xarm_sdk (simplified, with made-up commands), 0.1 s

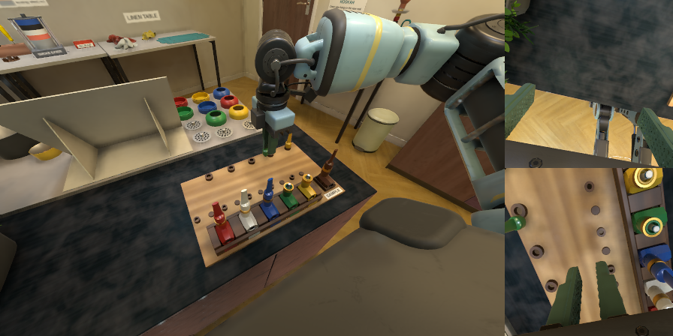R 501 -245 170, -1 -2 -100, -100 7 1, 17. L 437 271 262, 0 0 -100, 0 -100 0, 110. Base. Head -29 48. Camera 221 -38 468, 59 -32 -74, -48 -88 0
right.set_servo_cartesian([501.4, -244.6, 170.3, 179.6, -1.4, -93.8])
right.set_gripper_position(131)
left.set_servo_cartesian([437.4, 271.5, 262.3, 180.0, 0.0, 0.0])
left.set_gripper_position(850)
base.move(0.0, 0.0, 0.0)
head.move(-28.9, 48.0)

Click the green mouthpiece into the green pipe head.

right.set_servo_cartesian([545.0, -271.0, 148.3, 180.3, -1.2, -95.3])
left.set_servo_cartesian([437.6, 271.5, 261.5, 180.0, 0.0, 0.0])
